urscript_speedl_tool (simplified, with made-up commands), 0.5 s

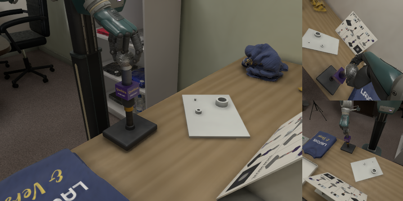R -75 246 653, 0 100 0, 90 0 -44, 42, tips 13 16 124, 25 73 125, 5 72 125, -10 43 56, -22 42 51. Camera 519, -1 51 86, 100 1 0

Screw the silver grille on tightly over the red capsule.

speedl(in_tool([-0.001, 0.003, 0.000, 0.00, 0.00, 0.00]), a=5)
rq_move(184)
set_thumb([0.000, 0.000, 0.000])
set_index([0.000, 0.000, 0.000])
set_middle([0.000, 0.000, 0.000])
set_ring([0.000, 0.000, 0.000])
set_little([0.000, 0.000, 0.000])
